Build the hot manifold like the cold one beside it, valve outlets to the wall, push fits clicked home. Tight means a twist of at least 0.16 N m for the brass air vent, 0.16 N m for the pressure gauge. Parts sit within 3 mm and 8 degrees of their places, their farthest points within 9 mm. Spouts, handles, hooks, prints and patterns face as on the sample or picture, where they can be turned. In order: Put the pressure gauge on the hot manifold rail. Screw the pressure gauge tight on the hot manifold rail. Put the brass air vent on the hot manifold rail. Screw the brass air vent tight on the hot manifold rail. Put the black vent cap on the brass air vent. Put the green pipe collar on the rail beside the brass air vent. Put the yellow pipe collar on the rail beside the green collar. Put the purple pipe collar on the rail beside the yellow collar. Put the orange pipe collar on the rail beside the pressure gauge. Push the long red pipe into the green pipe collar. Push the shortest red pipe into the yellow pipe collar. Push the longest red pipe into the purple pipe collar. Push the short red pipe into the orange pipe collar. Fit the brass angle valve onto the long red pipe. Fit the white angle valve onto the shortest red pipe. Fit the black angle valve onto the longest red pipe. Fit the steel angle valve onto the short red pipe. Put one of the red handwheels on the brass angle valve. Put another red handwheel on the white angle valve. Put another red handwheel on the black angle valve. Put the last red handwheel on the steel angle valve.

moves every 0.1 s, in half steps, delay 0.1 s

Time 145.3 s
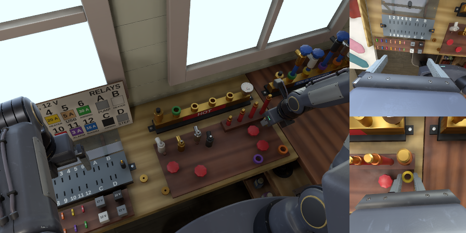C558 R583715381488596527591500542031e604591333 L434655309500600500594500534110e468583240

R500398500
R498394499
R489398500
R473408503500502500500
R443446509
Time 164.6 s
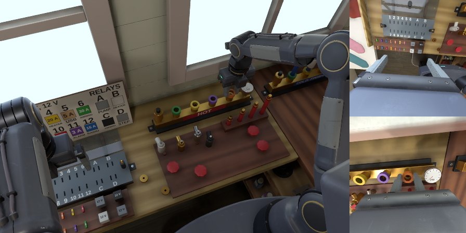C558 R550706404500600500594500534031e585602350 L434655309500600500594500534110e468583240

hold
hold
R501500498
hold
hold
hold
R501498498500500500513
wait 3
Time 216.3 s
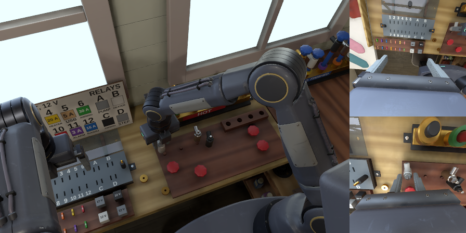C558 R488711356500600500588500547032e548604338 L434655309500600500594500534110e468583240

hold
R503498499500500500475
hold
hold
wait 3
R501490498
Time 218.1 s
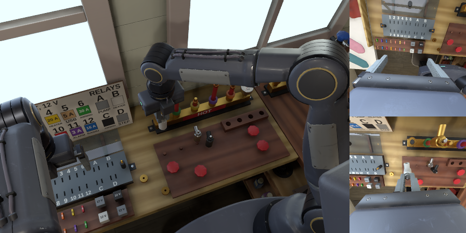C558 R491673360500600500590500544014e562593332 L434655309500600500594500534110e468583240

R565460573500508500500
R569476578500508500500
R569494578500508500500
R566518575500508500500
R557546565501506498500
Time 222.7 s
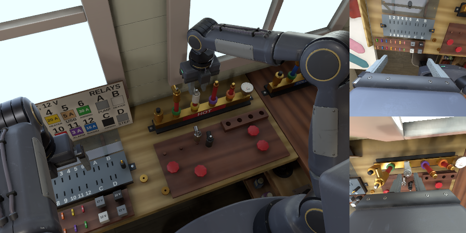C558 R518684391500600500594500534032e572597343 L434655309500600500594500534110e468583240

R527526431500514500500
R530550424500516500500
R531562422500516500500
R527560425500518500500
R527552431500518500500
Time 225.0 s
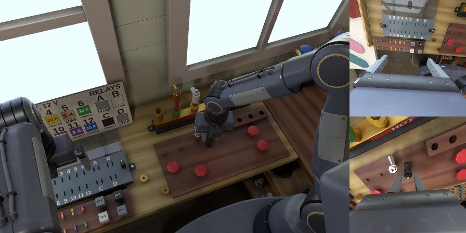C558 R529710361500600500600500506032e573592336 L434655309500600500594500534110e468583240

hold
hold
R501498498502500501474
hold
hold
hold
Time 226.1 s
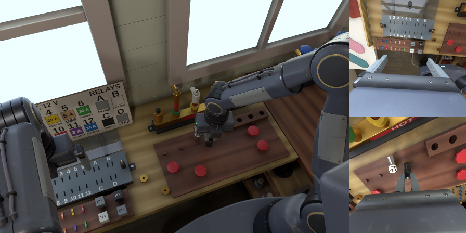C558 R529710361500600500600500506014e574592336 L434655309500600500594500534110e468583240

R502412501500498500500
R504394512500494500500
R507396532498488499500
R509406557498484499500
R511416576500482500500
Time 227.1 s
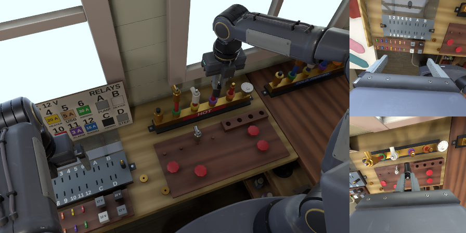C558 R532668387500600499596500528014e585589333 L434655309500600500594500534110e468583240

R507502539
R505510517
R502506505
R501502503
hold
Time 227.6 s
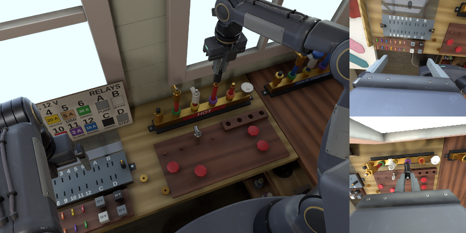C558 R534667398500600500594500534014e583592339 L434655309500600500594500534110e468583240

hold
hold
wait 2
R501504496
R501510496
R503514497
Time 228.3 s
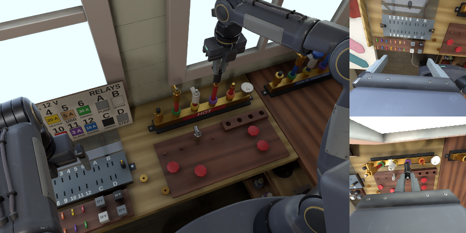C558 R534668398500600500594500534014e583592339 L434655309500600500594500534110e468583240

R503518497
R503518499
R501514498
R501524498499498497500
R503534497
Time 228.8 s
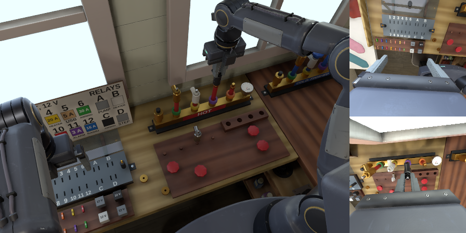C558 R534672398500600500594500534014e583593339 L434655309500600500594500534110e468583240

R503538497496500499500
R503542497
R503532497
R503518497498500499500
R503506499
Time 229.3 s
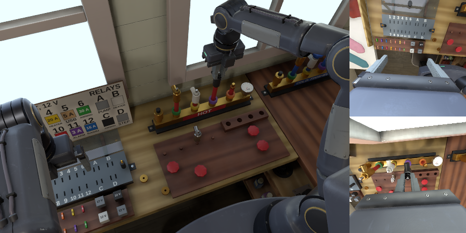C558 R534674398500600500594500534014e582593340 L434655309500600500594500534110e468583240

R503496499500500500500
R501494498
hold
hold
hold
R503494499500500500518
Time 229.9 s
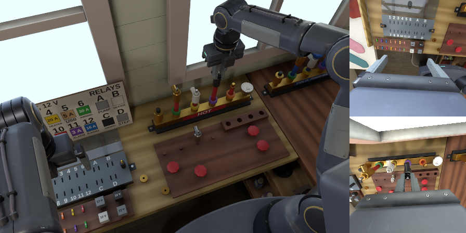C558 R534674398500600500594500534014e582593340 L434655309500600500594500534110e468583240

hold
hold
R501496496
R501498498
R501484498
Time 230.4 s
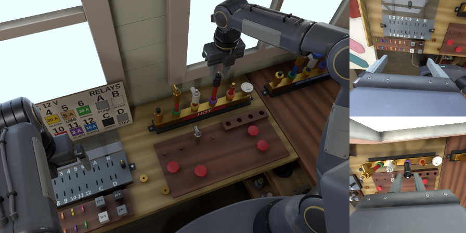C558 R534673398500600500594500534032e583593340 L434655309500600500594500534110e468583240

R499468496
R491458478502502501500
R482462455500504500500
R472488432500506500500
R465522421500510500500
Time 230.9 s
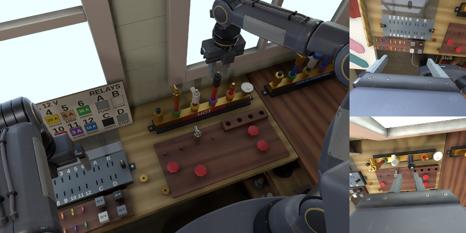C558 R531665391500600500595500532032e583590336 L434655309500600500594500534110e468583240

R464544419500510500500
R465554421500510500500
R470566430500510500500
R477578445500510500500
R483588460499508502500
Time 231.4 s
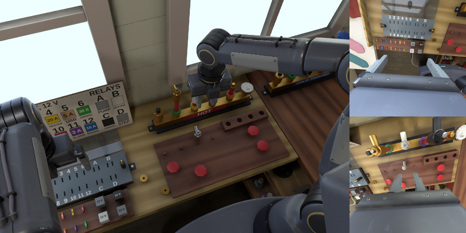C558 R522679371500600500597499523032e581587330 L434655309500600500594500534110e468583240

R487592472499506502500
R494582483500504500500
R499572491
R501550496
R503530497
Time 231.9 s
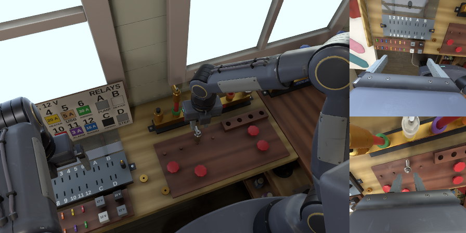C558 R519701366501600500598499519032e572592335 L434655309500600500594500534110e468583240

R503514499
R502506501
hold
hold
R501498498
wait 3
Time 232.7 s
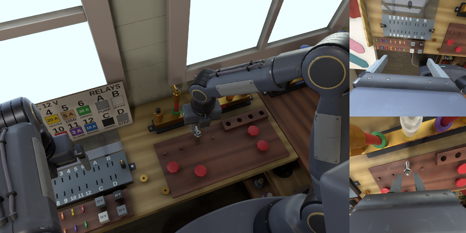C558 R519704366500600500598500519032e570593337 L434655309500600500594500534110e468583240

R503506499
R501514498
R501522498
R503526499
R503520499
R503514499
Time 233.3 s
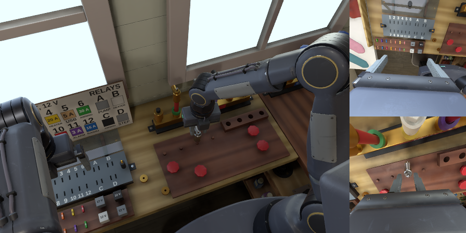C558 R519709366500600500598500519032e568595338 L434655309500600500594500534110e468583240

R503506499
hold
hold
R501498498499500502474
hold
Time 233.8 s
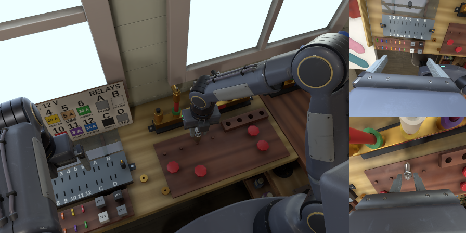C558 R519711366500600500598500519032e567596339 L434655309500600500594500534110e468583240

R503500499500500500500
hold
hold
hold
R501496498
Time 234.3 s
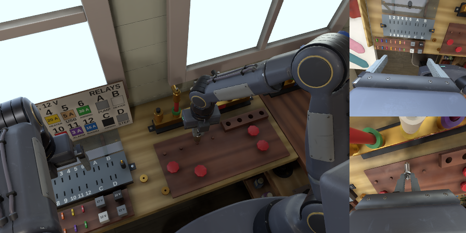C558 R519711366500600500598500519015e567596339 L434655309500600500594500534110e468583240

R503480499
R503460499
R501430498
R500406500
R500394500
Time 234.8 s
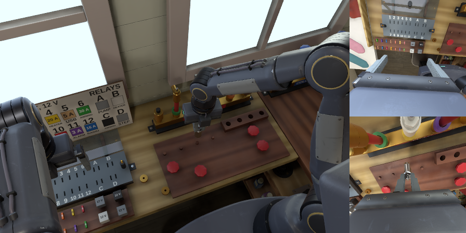C558 R519700366500600500598500519015e571592336 L434655309500600500594500534110e468583240

R503390499
R503392499500498500500
R502394501500496500500
R512396513500494500500
R526410527500494500500
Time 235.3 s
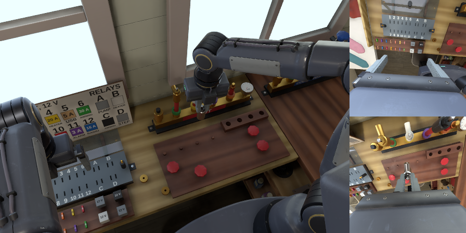C558 R519671366500600500598500521015e581586327 L434655309500600500594500534110e468583240

R545438551500494500500
R562466569500492500500
R570488581500492500500
R572498582500492500500
R570502581501492498500
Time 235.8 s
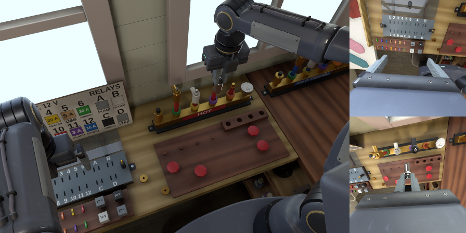C558 R533660383500600500596501528015e587586328 L434655309500600500594500534110e468583240

R570506581503494499500
R564524575502494501500
R558546564500494500500
R535562538500496500500
R517568517
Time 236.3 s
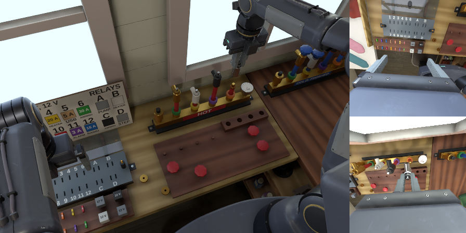C558 R550667403500600499594500534015e589591336 L434655309500600500594500534110e468583240

R504552501e504512518
R501532498
R501514498
R501506498
hold
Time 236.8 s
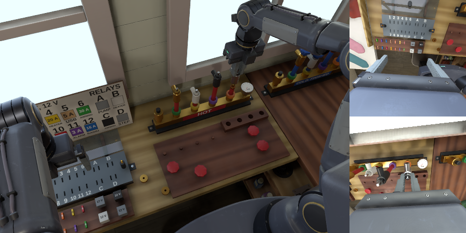C558 R550678404500600500594500534015e590594341 L434655309500600500594500534110e468583240

hold
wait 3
R501504496
R499510496
R501514496
R501516496
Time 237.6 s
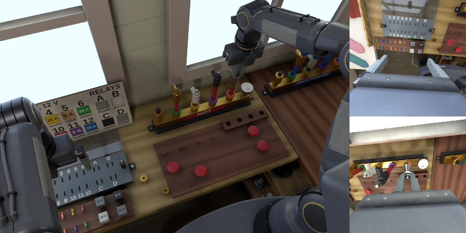C558 R550679404500600500594500534015e589594341 L434655309500600500594500534110e468583240

R501516496
R501516498
R503522499
R501530496498500499500
R501536496496500499500
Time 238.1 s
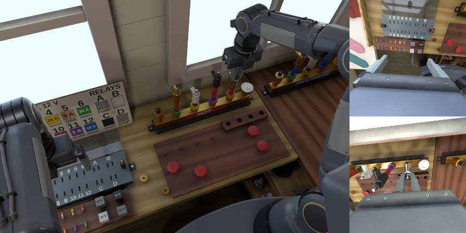C558 R550682404500600500594500534015e589594342 L434655309500600500594500534110e468583240

R503538497
R502526494
R501516496
R501506496498500499500
R501496496500500500500
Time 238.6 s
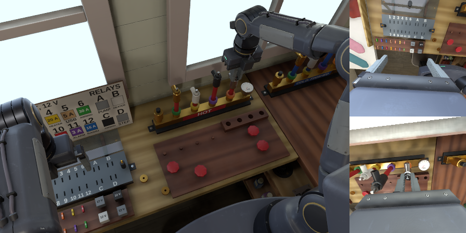C558 R550684404500600500594500534015e589595343 L434655309500600500594500534110e468583240

R501492496
hold
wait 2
R501494498500500500540
R501494498500500500540
R501494498500500500540
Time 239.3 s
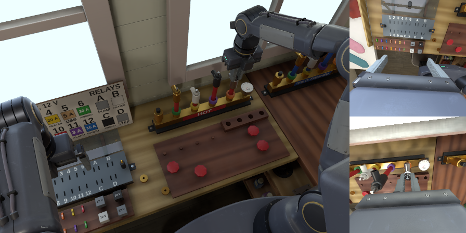C558 R550684404500600500594500534015e589595342 L434655309500600500594500534110e468583240

R501494498500498500539
hold
hold
R501498498
R501482498
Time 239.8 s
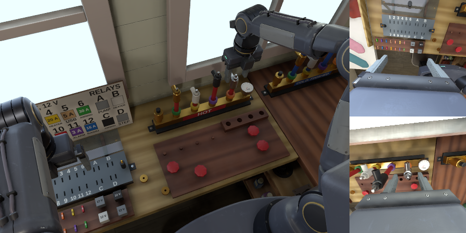C558 R550683404500600500594500534056e589594342 L434655309500600500594500534110e468583240

R501462498
R501432498
R498416493500502500500
R484426475
R466452453500502500500
